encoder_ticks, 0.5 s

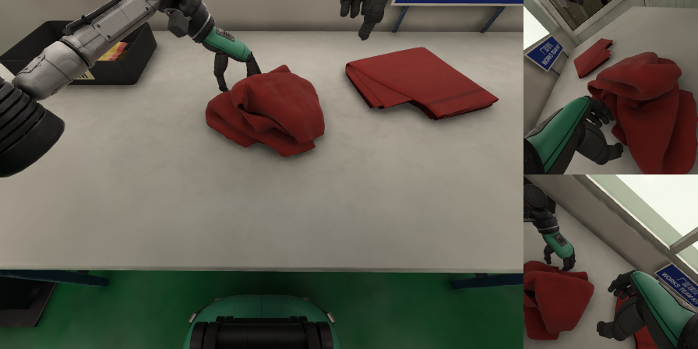R joints 147 50 -107 108 -89 72 -125, 560 -141 1020, -1 5 -100, 100 8 -1, 57, tips 15 11 125, 21 83 125, 4 83 125, -13 83 122, -28 86 109. L joints 96 21 -69 53 104 -77 -51, 656 57 829, -9 -2 -100, -17 99 -1, 44, tips 15 -17 124, 21 -76 125, 4 -76 126, -12 -77 122, -28 -79 109. Torso joints 130. Base. Head 0 41. Camera 202 0 1148, 54 0 -84, 0 -100 0
3722,2619,830,3276,1038,2864,622,57,15,11,125,21,83,125,4,83,125,-13,83,122,-28,86,109,3137,2287,1260,2648,3232,1170,1463,44,15,-17,124,21,-76,125,4,-76,126,-12,-77,122,-28,-79,109,130,0,0,2048,2047,2516

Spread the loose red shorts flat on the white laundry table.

3722,2619,830,3276,1038,2864,622,57,15,12,125,21,83,125,4,83,125,-13,83,122,-28,86,109,3129,2300,1261,2675,3229,1176,1475,44,15,-17,124,21,-76,126,4,-76,126,-12,-77,122,-28,-79,109,130,0,0,2048,2048,2516
